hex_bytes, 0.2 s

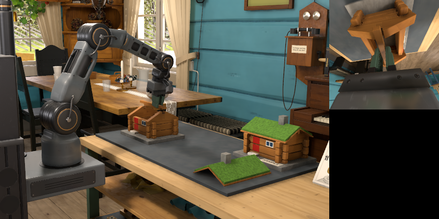R -29 325 1821, -11 98 14, -82 -2 -57, 11. Base. Camera 487, 0 19 98, 100 0 0

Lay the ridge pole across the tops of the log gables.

80780481B800800800FFF800800800
